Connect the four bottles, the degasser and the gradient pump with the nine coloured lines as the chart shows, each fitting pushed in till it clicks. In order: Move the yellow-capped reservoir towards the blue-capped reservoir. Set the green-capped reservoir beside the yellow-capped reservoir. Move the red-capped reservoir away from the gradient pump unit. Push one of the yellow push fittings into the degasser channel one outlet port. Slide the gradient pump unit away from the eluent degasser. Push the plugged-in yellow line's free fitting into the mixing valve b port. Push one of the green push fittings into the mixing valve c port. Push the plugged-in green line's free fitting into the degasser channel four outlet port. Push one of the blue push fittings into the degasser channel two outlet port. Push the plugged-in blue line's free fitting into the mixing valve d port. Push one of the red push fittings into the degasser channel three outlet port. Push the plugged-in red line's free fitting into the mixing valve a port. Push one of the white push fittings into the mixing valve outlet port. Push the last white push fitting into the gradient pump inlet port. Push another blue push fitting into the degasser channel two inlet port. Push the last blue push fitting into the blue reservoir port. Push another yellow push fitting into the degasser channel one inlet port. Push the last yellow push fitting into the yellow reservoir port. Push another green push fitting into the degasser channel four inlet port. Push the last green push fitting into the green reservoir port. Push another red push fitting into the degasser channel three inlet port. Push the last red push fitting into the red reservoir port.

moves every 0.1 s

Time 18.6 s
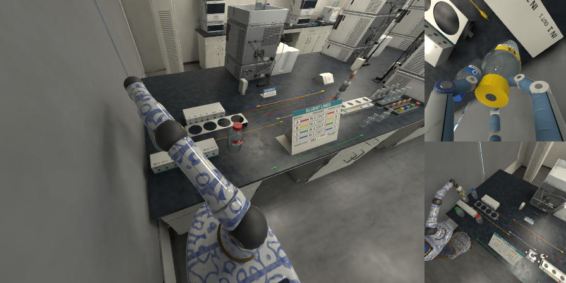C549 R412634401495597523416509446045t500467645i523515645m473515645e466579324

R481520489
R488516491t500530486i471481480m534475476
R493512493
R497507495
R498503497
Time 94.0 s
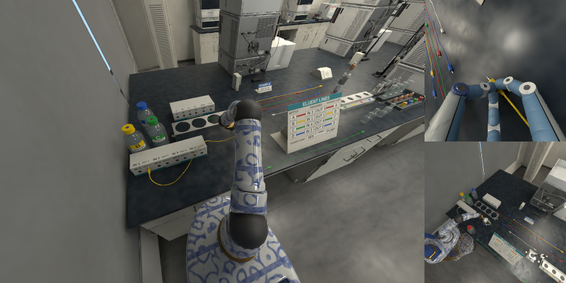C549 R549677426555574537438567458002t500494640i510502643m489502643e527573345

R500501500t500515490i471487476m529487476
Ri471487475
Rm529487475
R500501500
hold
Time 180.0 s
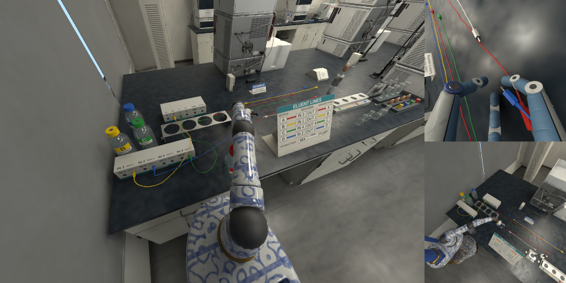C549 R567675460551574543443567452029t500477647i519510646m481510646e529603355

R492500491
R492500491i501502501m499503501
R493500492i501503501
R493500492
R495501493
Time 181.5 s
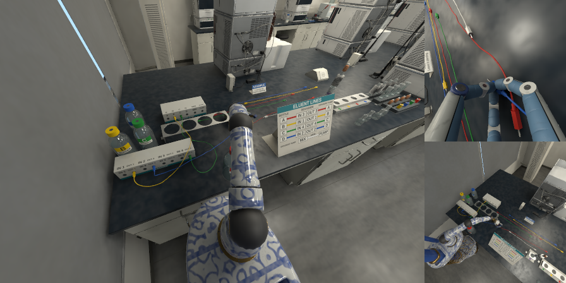C549 R562675454551574543443567452003t500494639i510502642m489503642e525593354

Rt500491506i501504503m499504503
Rt500500501i487496493m512496494
R500500500t500511494i475490482m524490483
Rt500516490i474488480m525488481
Rt500510494i478491484m522491485
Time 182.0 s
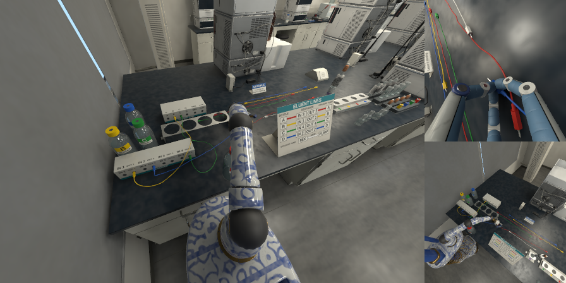C549 R562675454551574543443567452002t500494641i510502643m489503643e525594354

Rt500506496i480493487m519493488
Rt500508495i478491484m521491485
R500501500t500514490i471488476m528488477
Rt500515489i470487474m529487475
hold
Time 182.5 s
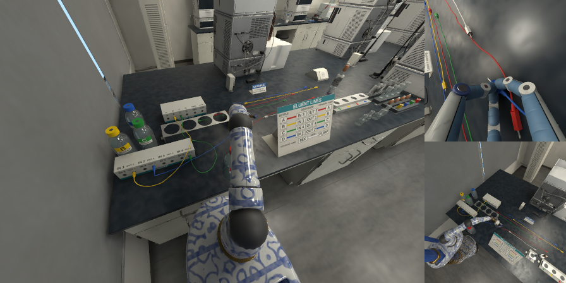C549 R562676454551574543443567452001t500495640i510502643m490502643e525594354

R500500500
R500501500
hold
hold
hold
hold
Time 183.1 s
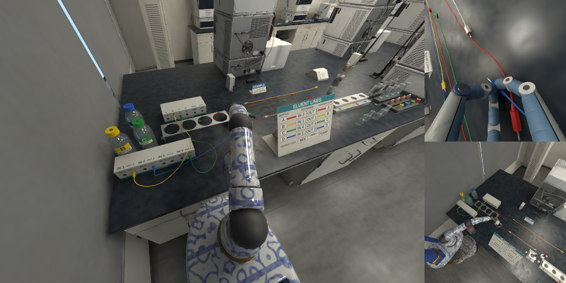C549 R562676454551574543443567452001t500496639i510501643m490502643e525594354

hold
R500498500t500510493i473488477m527488478
R500496500t500499500i486496491m514496491
Rt500486506i503505501m497505501
Rt500481508i510509504m491509504
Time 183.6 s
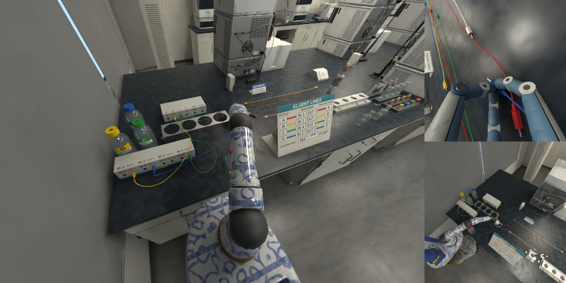C549 R562675454551574543443567452006t500489642i511503643m489504643e525593354

Ri512511504m489511504
Rt500492503i510509504
R500498499i504504501m496503501
R499498498
R498499498m499501501
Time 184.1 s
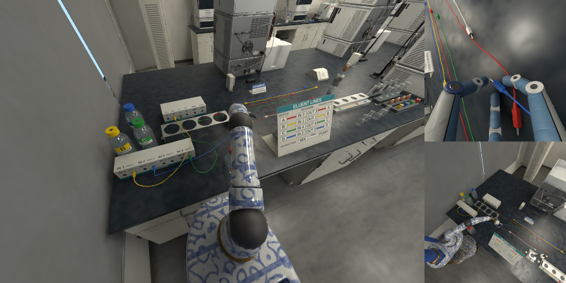C549 R562674454551574543443567452030t500477647i520511647m480512646e525593353

R498501498t500503500i497499500m501499500
Rt500503499i496498499m503498499
R499502500t500512495i485492493m515492493
Rt500520490i475486485m525486485
Rt500520490i476487484m524486484
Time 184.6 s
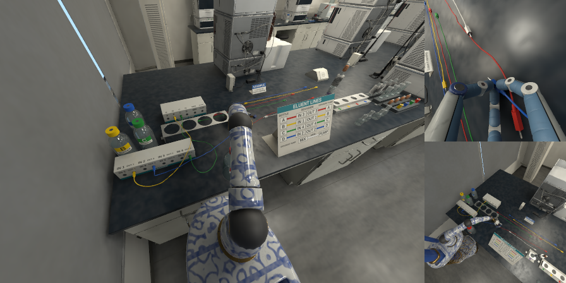C549 R561675453551574543443567452004t500492640i510503642m489503642e524593353

R500500500t500520488i473486479m527486479
Rt500513492i475489481m525489481
hold
Rt500513491i473488477m527488478
R500500499i472487477m528488477
R500501500
R500501500t500513491i472487476
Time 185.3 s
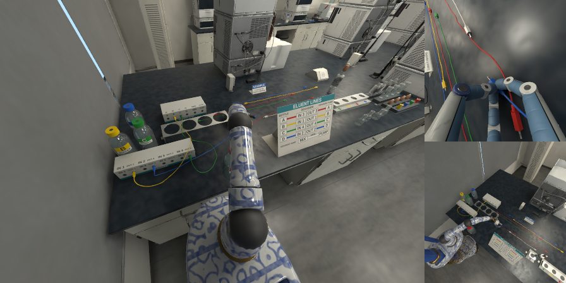C549 R561675453551574543443567452001t500496639i510503642m490502642e524593353

hold
hold
R500500500
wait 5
R499490498
R496479495
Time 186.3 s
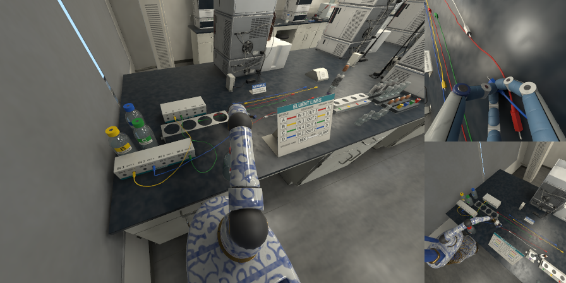C549 R561675453551574543443567452001t500496639i510502643m489503642e524592353

R487468487499499500500
R478465480498496501500
R466467472496491502500
R458473466494486503500
R452480466492482503500
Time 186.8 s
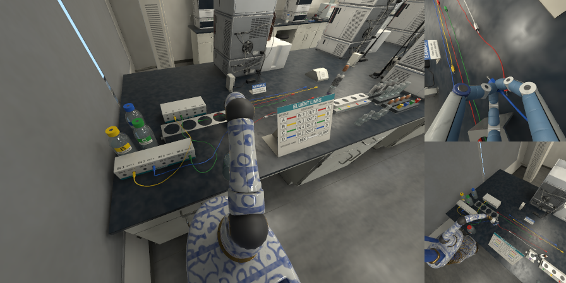C549 R548659441544577546448564443001t500496639i510502643m489503642e519569343

R449485469492480503500
R446489474493478503500
R443491480495478503500
R441494486496478503500
R439496492496478503500
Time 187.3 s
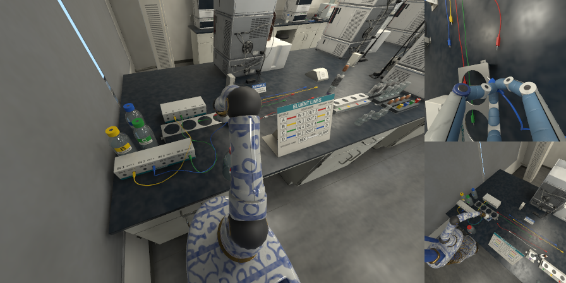C549 R519653429522583551473555421001t500496639i510502643m489503642e518555331

R439497500498478503500
R440498506499478502500
R440499513500477502500
R441499519502478502500
R444500524503479502500
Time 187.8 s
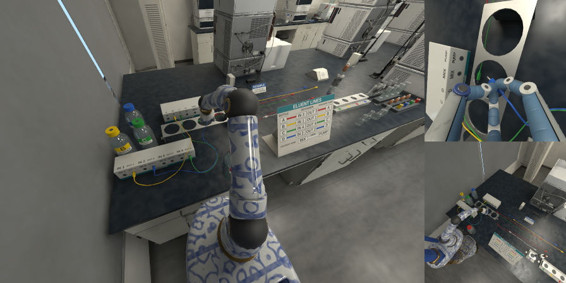C549 R486652433499584554504554416001t500496639i510502643m489503642e517559335

R446501529504480502500
R448504534504482502500
R451507537504485502500
R459511535504491502500
R469514530503496501500
